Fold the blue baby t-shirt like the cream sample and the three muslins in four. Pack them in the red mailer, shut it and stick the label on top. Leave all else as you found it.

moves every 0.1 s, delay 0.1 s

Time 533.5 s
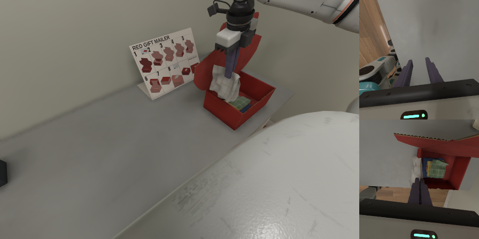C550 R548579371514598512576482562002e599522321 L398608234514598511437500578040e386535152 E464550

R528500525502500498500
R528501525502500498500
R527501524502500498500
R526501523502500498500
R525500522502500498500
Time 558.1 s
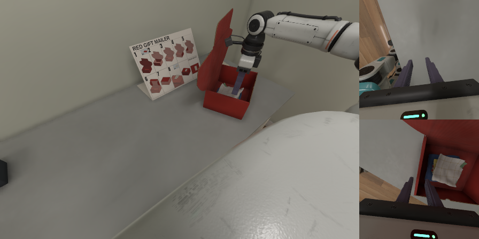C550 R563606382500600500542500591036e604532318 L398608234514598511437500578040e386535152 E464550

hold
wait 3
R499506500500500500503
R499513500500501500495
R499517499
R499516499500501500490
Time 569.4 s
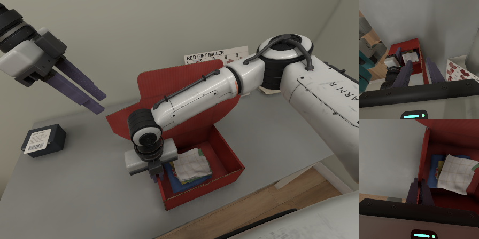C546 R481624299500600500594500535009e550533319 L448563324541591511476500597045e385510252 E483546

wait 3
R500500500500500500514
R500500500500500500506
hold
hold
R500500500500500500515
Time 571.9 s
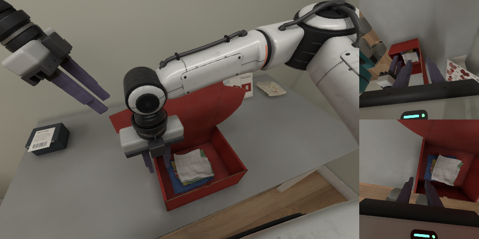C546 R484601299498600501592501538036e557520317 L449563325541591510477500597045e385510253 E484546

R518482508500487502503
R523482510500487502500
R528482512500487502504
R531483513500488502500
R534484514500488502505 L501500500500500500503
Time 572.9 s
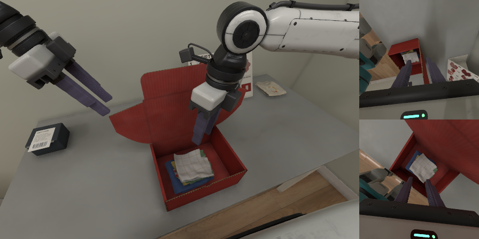C546 R519581314488599498561509578041e601521304 L451566325542590509479500598035e385511254 E484546

R536487518501488502505 L507516503500501500497
R534488517501487502500 L507517503500501500500
R532488517500487502503 L507517503500501500496
R529490516500487502500 L507516502500501500500e504503506
R526490515501487502500e511499488 L506513502500501500496
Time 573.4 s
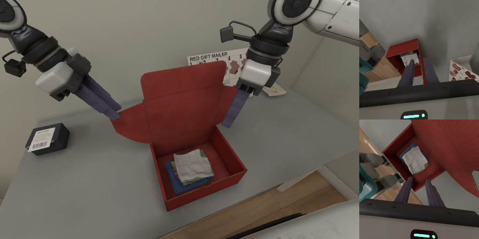C546 R537574323483598495540512591046e614525294 L455575327542591508481500598028e387515257 E484546

R523491515502488503500e510500489 L504509501500502500500
R519491515502488504500 L502506501500501500488
R517492516502487505500 L501504501
R516492518503487505500 L501501500500500500488
R514493519503488505500 L500500500
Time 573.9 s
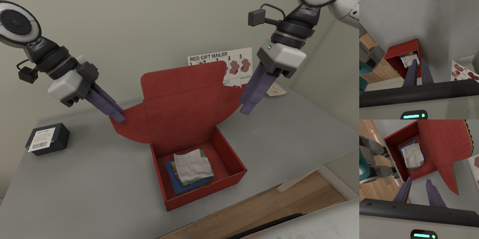C546 R547570331477597493519511598044e618526290 L456578327542591508482500598003e387516259 E484546

R513493521502488505504
R512493523502488506500
R511493524503488506500
R510494524503487505500
R508495525503487505500
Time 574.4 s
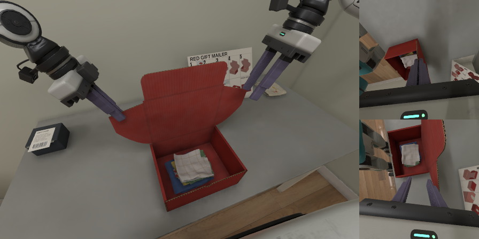C546 R554566343468594491495508600048e617527291 L456578327542591508482500598002e387516259 E484546

R507495526503488505500
R506495527503488505500
R505496527503488505503
R504497525503488505500e481493516
R502498516502492503500
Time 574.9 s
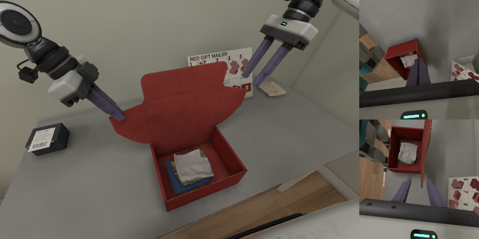C546 R557564357461591487471502596048e610526299 L456578327542591508482500598002e387516259 E484546

R500499506
R500500501501500500495
R501500500
hold
R500501500500500500505
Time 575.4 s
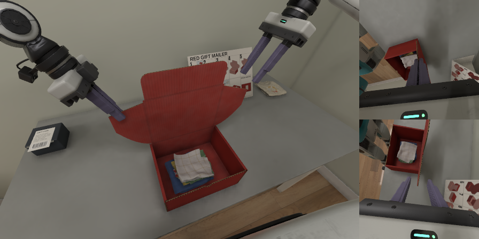C546 R557563360460591486466500594051e606525301 L456578327542591508482500598002e387515259 E484546

hold
R500500500
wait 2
R498506499500500500496
R495512498500500500491
R494514497
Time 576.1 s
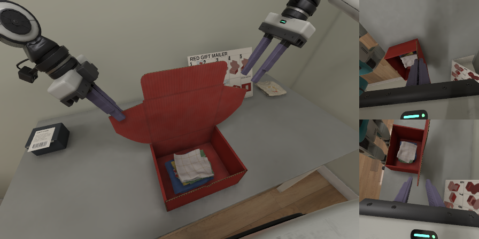C546 R557564360460591486466500594042e606525301 L456578327542591508482500598002e387515259 E484546

R495513497500501500495
R495513498
R495513498500500500495
R495514498
R495514497500500500495
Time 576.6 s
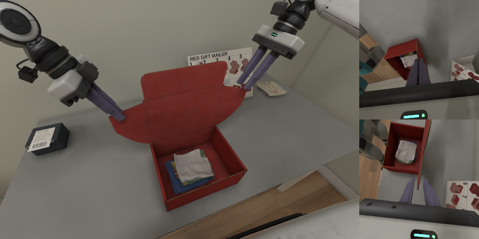C546 R554571359460591486467500594027e608528300 L456578327542591508482500598002e387515259 E484546

R495513497
R495512497
R497508499
hold
hold
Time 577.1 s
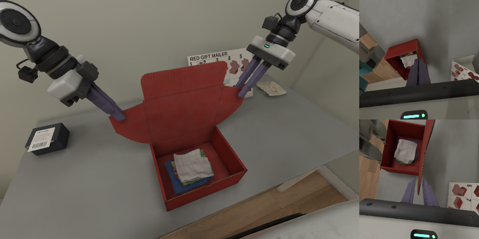C546 R552578357460591486467500594022e609531299 L456578327542591508482500598002e387515259 E484546

R500500500500500500489
hold
hold
hold
R500500500500500500489
hold
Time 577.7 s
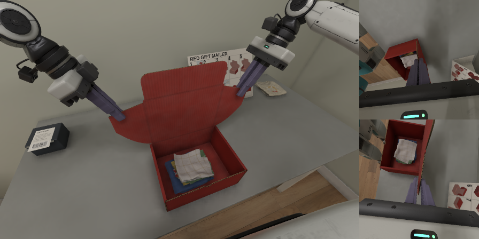C546 R552578357460591486467500594011e609531299 L456578327542591508482500598002e387515259 E484546

hold
hold
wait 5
R500500499500501500500 L500499498500498500500
R501500497500504500500 L501499497500496500500
R501500495500507500500 L501500495500493500500
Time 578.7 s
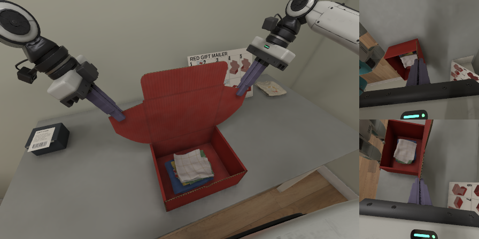C546 R552578357460591487468500595002e610531299 L456578327541591509480500598002e387515258 E484546

R501500494500508500500 L502500493500490500500
R501500494499509500500 L503500492500488500500
R501500493499511500500 L503500492499487500500
R501499493499512500500 L503500493499486500500
R501499493499512500500 L504499492500486500500e498488491
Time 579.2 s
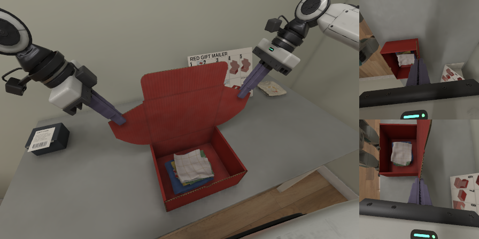C546 R552578354458591494486500599002e615532294 L457578323539591517460500592002e384513254 E484546

R500500493500512500500 L505500492500485500500e500486492
R500500491500513500500 L506500492500485500500e501487493
R500500491499514500500 L506499492499485500500e503487495
R499500492499514500500 L506499492499484500500
R498500492500514500500 L507500493500484500500
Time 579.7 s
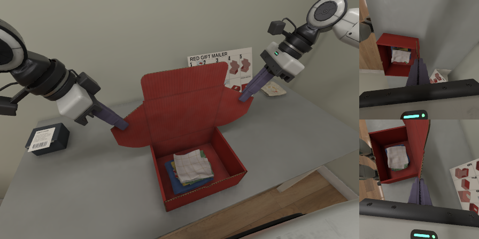C546 R553578350458591505510500599002e622533286 L460578319532591527436500577002e384506249 E484546

R498499491500514500500 L508500494500484500500
R498499491499514500500 L508499494499484500500
R497500492499513500500 L508500494499484500500
R497500493499512500500 L508500495499485500500e515482503
R497500493500511500500 L508500496499486500500
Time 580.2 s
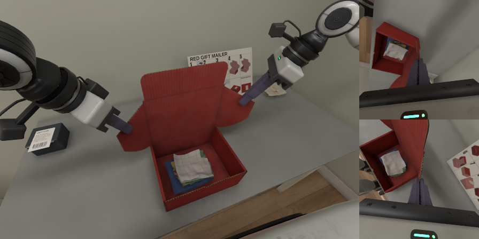C546 R551578345460591515536500593002e626534280 L464578315523590536416500554002e388499249 E484546

R497500494500510500500 L508500497500487500500
R497500495500509501500 L507500497500489500500
R498500497 L504500498500494500500
hold
R499500500499500500500
